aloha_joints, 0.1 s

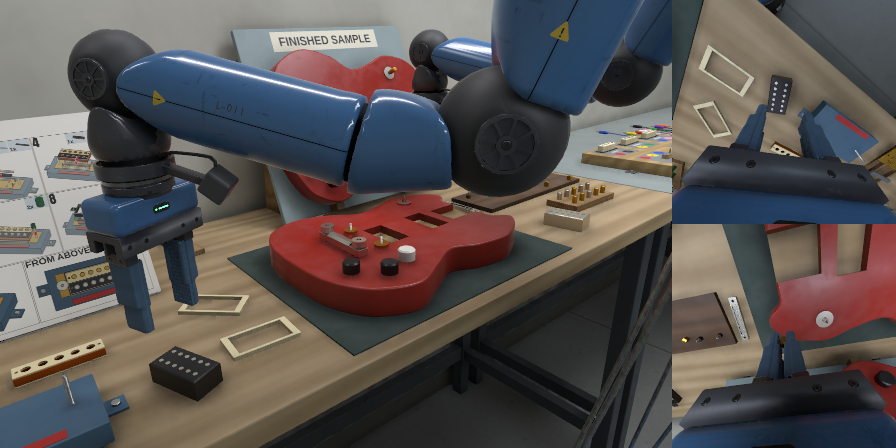R joints -7 18 86 0 -104 16, 542 -163 102, 0 0 -100, 17 99 0, 9. L joints 33 13 93 0 -106 -19, 446 450 103, 0 0 -100, -24 97 0, 48. Torso joints 805. Base. Camera 13 624 340, 67 -66 -35, -71 -70 -5
[0.570, 0.232, 1.619, 0.000, -1.853, -0.325, 0.51, -0.114, 0.315, 1.498, -0.002, -1.812, 0.285, 0.09, 0.805, 0.000, 0.000, 0.000]

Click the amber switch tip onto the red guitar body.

[0.570, 0.232, 1.620, 0.000, -1.853, -0.325, 0.51, -0.207, 0.348, 1.449, 0.003, -1.795, 0.379, 0.00, 0.805, 0.000, 0.000, 0.000]
